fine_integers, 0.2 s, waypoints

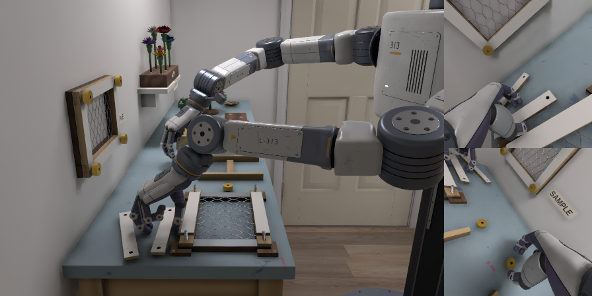R 628 -293 37, 0 0 -100, 97 24 0, 42, tips 15 18 124, 24 75 126, 7 76 126, -10 40 66, -22 39 60. L 729 73 16, -1 0 -100, -96 27 0, 38, tips 15 -21 125, 24 -73 125, 7 -73 125, -10 -40 66, -22 -39 59. Base. Camera 781 732 399, -25 -91 -32, -96 26 0
62757,-29342,3705,-19325,-24736,46,4215,1459,1831,12427,2405,7521,12577,666,7571,12556,-986,3986,6580,-2153,3893,5976,72876,7301,1576,18918,-24995,9,3786,1495,-2052,12459,2361,-7329,12545,668,-7347,12529,-979,-3984,6555,-2164,-3884,5936,0,0,0

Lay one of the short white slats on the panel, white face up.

62761,-29334,3699,-19498,-24554,16,4237,1465,1814,12428,2409,7539,12579,669,7577,12552,-993,4056,6515,-2167,3894,5947,72876,7266,1578,19059,-24947,92,2853,1497,-2458,12437,2361,-6829,12545,668,-6847,12529,-987,-3998,6521,-2144,-3886,5945,-16,9,0
